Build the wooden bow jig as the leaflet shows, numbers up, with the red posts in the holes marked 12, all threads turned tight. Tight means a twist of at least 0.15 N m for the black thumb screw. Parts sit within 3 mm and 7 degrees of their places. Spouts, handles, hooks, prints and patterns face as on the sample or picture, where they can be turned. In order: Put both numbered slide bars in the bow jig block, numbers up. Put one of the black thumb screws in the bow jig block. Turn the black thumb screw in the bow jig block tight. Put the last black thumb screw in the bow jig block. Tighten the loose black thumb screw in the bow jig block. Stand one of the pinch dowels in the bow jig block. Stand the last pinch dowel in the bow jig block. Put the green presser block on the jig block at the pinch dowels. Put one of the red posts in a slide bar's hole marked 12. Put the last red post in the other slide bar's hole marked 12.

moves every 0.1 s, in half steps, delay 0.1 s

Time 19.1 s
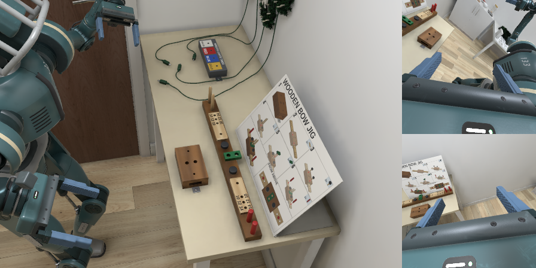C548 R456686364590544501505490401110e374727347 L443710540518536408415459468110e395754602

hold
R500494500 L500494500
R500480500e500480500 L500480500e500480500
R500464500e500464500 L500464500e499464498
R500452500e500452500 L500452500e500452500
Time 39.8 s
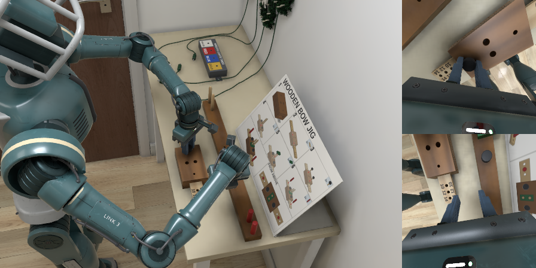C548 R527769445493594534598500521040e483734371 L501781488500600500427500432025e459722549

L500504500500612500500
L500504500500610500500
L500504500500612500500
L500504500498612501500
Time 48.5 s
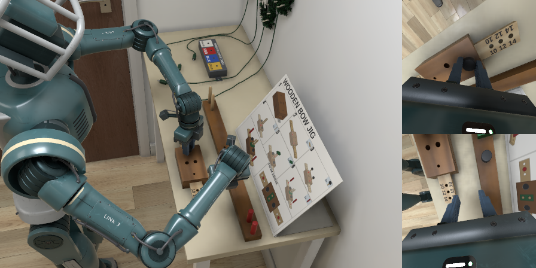C548 R527769445493594534598500521040e483734371 L501781488500600500562500578031e462711549

L501500502498504501500
hold
hold
hold
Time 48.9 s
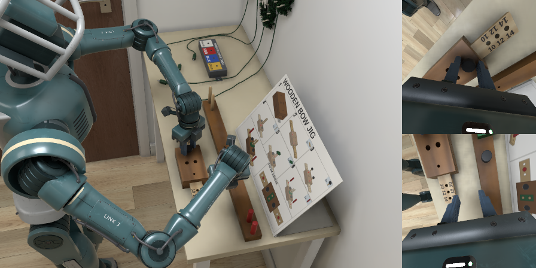C548 R527769445493594534598500521040e483734371 L501781488500600499566501575035e462711550

L500500500500454500500
L500500500500408500500
L499500498500390500500
L502500499501390502500
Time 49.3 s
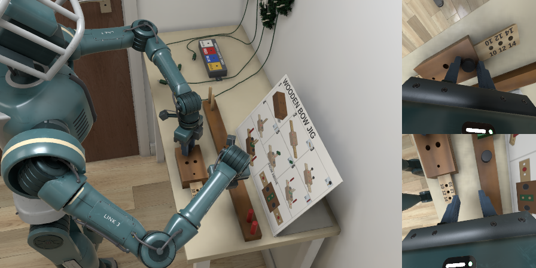C548 R527769445493594534598500521040e483734371 L501781488500600499528501596035e461713550

L500500500501390502500
L500500500500390500500
L500500500500388500500
L500500500501388502500
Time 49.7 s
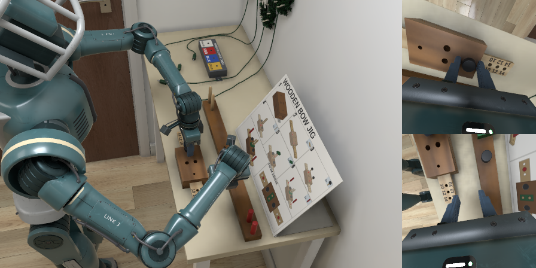C548 R527769445493594534598500521040e483734371 L501781488500600499450501587035e461716550

L500500500501388502500
L501500497500390500500
L500500500500388500500
L500500500501390502500
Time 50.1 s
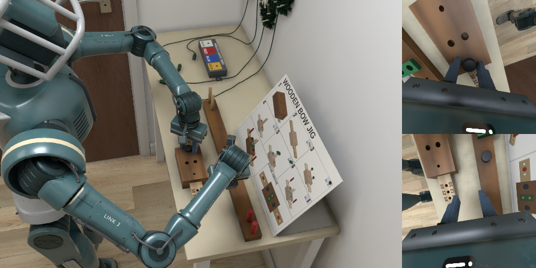C548 R527769445493594534598500521040e483734371 L501781488500600499401500512035e460719550

L500500500501390502500
L500500500500388500500
L500498500500388500500
L500500500501388502500
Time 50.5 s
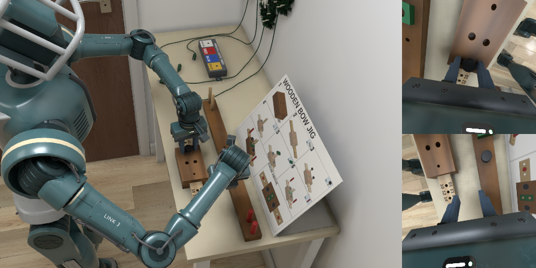C548 R527769445493594534598500521040e483734371 L501781488500600499417499444035e459722550

L502500499501388502500
L501500497500388500500
L499500498500390500500
L499500498501390502500
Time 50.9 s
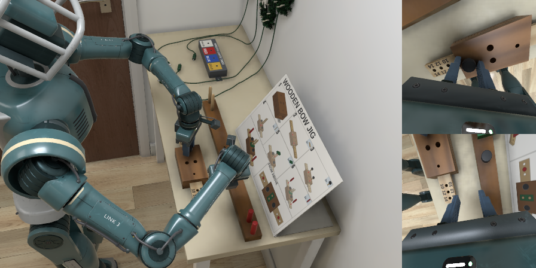C548 R527769445493594534598500521040e483734371 L502781488500600499484499401035e457726549

L500500500501388502500
L500500500500388500500
L500500500500390500500
L500500500501388502500
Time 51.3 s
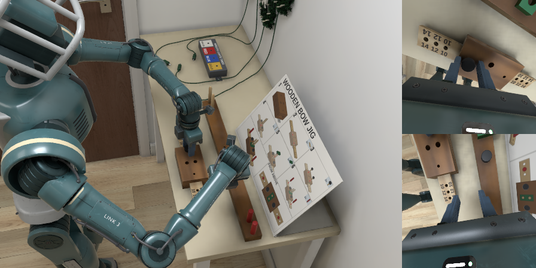C548 R527769445493594534598500521040e483734371 L501781488500600499561499421035e456731548

L500500500501388502500
L500500500501390502500
L500500500500388500500
L500500500500396500500
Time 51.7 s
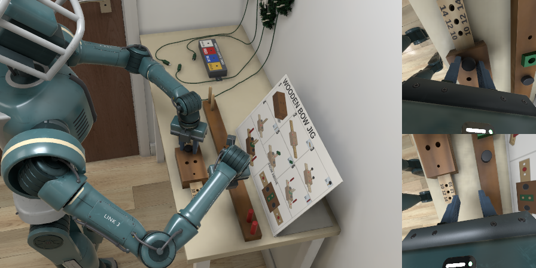C548 R527769445493594534598500521040e483734371 L501781488500600499600500491035e454736545

L500500500500434500500
hold
hold
L500500500500500500466
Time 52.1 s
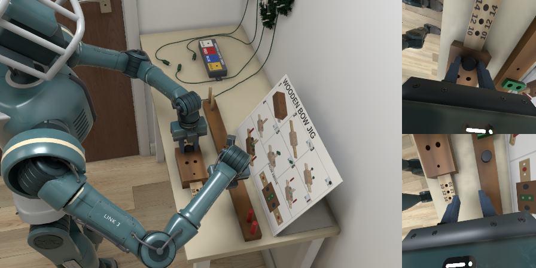C548 R527769445493594534598500521040e483734371 L501781488500600499595500530035e453738545

hold
hold
hold
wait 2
L502500499
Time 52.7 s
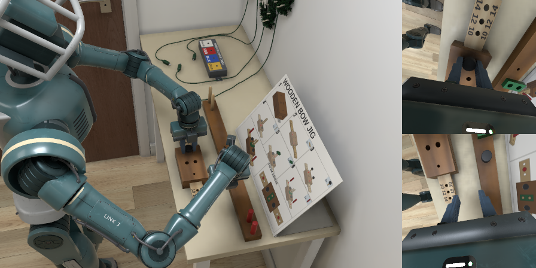C548 R527769445493594534598500521040e483734371 L501781488500600499595500530026e453738545

hold
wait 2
L502500499500546500500
L502500499500592500500
L502500499500610500500
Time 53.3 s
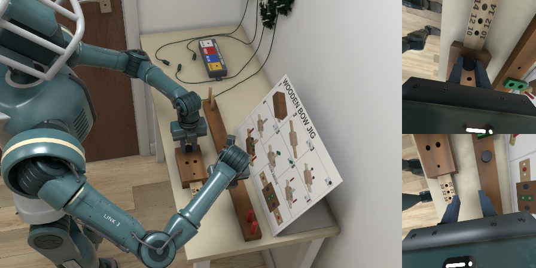C548 R527769445493594534598500521040e483734371 L501781488500600499600500509025e454735545

L502500499499612498500
L503500501499614498500
L503502501499612498500
L503502501499614498500
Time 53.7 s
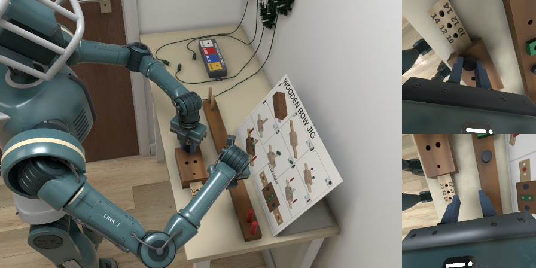C548 R527769445493594534598500521040e483734371 L501781488499600499575500434025e456730547

L504502500499614498500
L504502498499612498500
L504502498498612496500
L504502498497612497500
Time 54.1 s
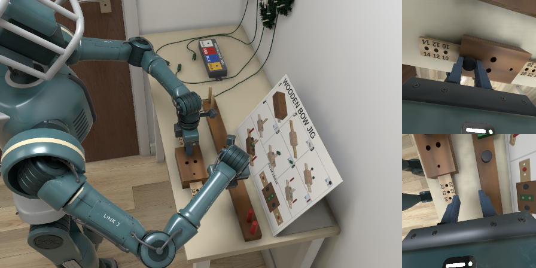C548 R527769445493594534598500521040e483734371 L501781488499600500503500400025e458726548

L504502498497614499500
L504502498497614499500
L503502497497612499500
L503502497497614499500
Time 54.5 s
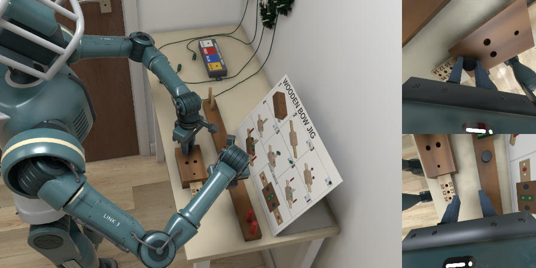C548 R527769445493594534598500521040e483734371 L501781488500600500429500430025e459722549

L503502497497614499500
L503502497497612499500
L501502497497612499500
L501502497498614501500
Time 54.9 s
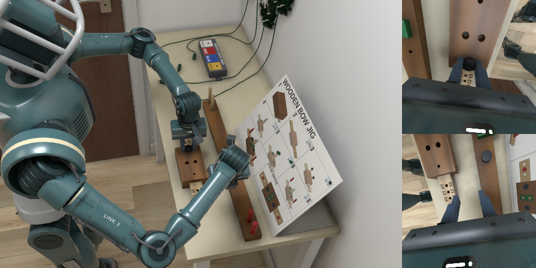C548 R527769445493594534598500521040e483734371 L501781488500600500400500504025e460718550

L500502496498614501500
L500502496499612498500
L499502498500612500500
L499502498498612501500
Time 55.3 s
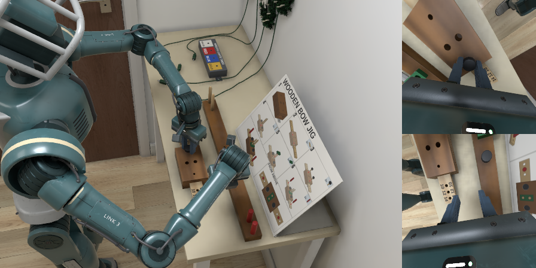C548 R527769445493594534598500521040e483734371 L502781488500600500435500576025e461715550

L499502498498614501500
L497502499499612498500
L497502499499612498500
L498502501498612501500
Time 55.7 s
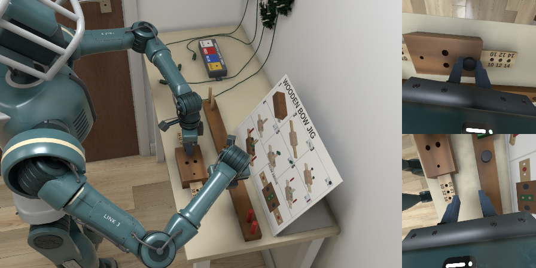C548 R527769445493594534598500521040e483734371 L502781487501600500521500598025e462712550

L498502501498606501510
L498502501500566500500
L498502501500524500500
L500500500
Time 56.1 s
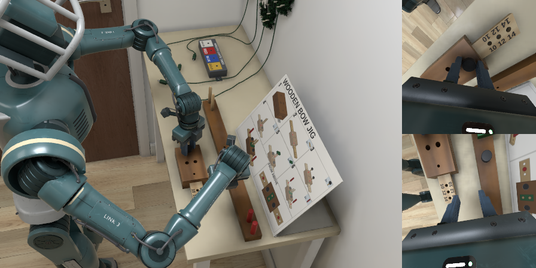C548 R527769445493594534598500521040e483734371 L501781488500600499566500576035e462711549

hold
hold
L500500500500454500500
L500500500501408502500
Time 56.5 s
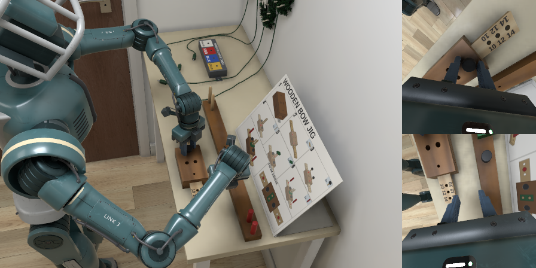C548 R527769445493594534598500521040e483734371 L501781488500600499557500582035e462712550

L500500500501390502500
L502500499500392500500
L500500500500388500500
L500500500500388500500
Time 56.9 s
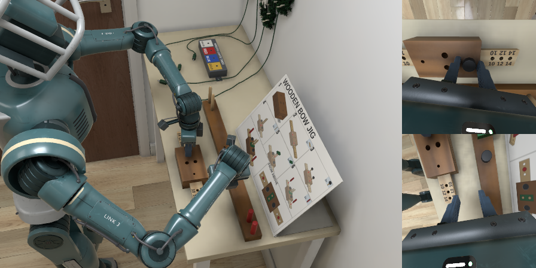C548 R527769445493594534598500521040e483734371 L501781488500600499479501598035e461714550

L500500500500388500500
L500500500500390500500
L500500500500388500500
L500500500500390500500
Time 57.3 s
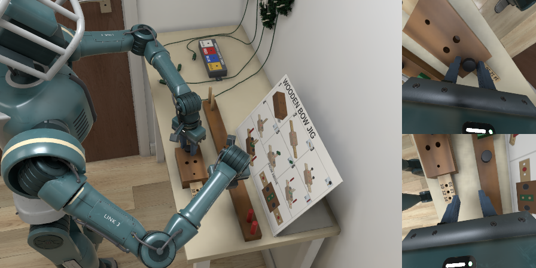C548 R527769445493594534598500521040e483734371 L501781488500600499414500552035e460717550

L500500500501388502500
L500500500501390502500
L501500497500390500500
L499500498500388500500
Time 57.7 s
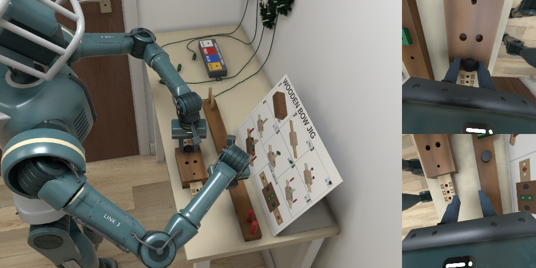C548 R527769445493594534598500521040e483734371 L501781488500600499404499473035e459720549

L500498500500388500500
L500500500500388500500
L502500499500388500500
L501500497500388500500
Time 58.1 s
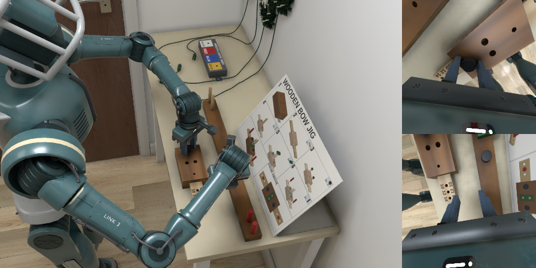C548 R527769445493594534598500521040e483734371 L502781487500600499463499407035e458724549

L500500500501388502500
L500500500501390502500
L500500500500390500500
L500500500500390500500
